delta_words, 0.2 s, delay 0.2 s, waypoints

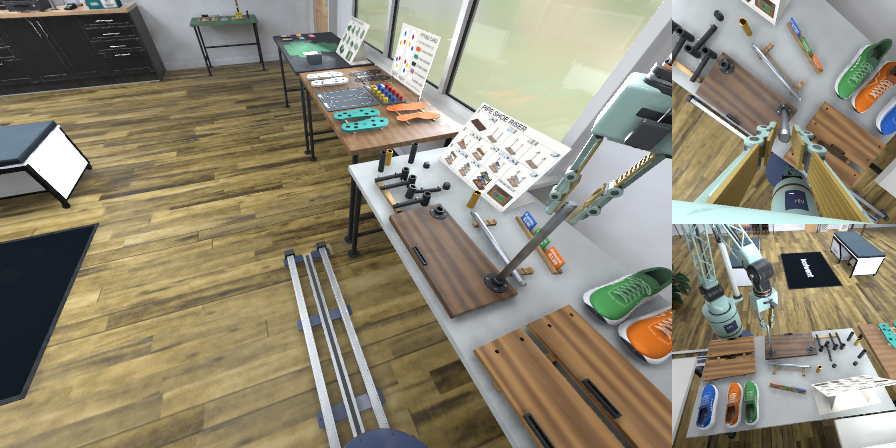R 498 373 384, 0 100 0, 74 0 -67, 31. Base. Head 37 48. Camera 731, 0 74 67, 100 0 0

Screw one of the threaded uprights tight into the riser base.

R right 1 ccw 1 close 31 B500500500 E495500
